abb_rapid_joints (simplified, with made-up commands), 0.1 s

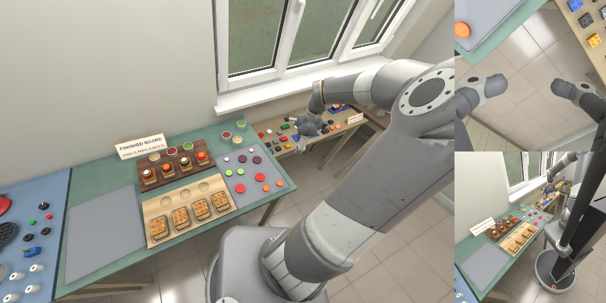R joints 50 24 39 108 -36 62 -3, 546 -156 169, 3 -1 -100, 96 -28 3, 50, tips 0 -39 163, 30 120 161, 0 35 163, -30 120 161. Torso joints 765. Base. Camera 15 160 777, 61 2 -79, 4 -100 0
MoveAbsJ [50.4,23.6,39.5,108.2,-35.8,61.6,-2.5], v10, fine, tool0;
g_MoveTo 50.3;
Set_thumb [0.0,-39.0,163.0];
Set_index [30.3,120.2,161.0];
Set_middle [0.0,34.6,162.9];
Set_ring [-30.3,120.5,160.8];
Set_torso [765.5];
Set_base [0.0,0.0,0.0];

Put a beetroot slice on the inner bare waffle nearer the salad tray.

MoveAbsJ [43.9,23.2,38.3,110.6,-34.7,59.1,11.0], v400, fine, tool0;
g_MoveTo 49.4;
Set_thumb [0.0,-37.1,161.4];
Set_index [30.3,125.0,157.1];
Set_middle [0.0,35.9,162.7];
Set_ring [-30.3,125.5,156.7];
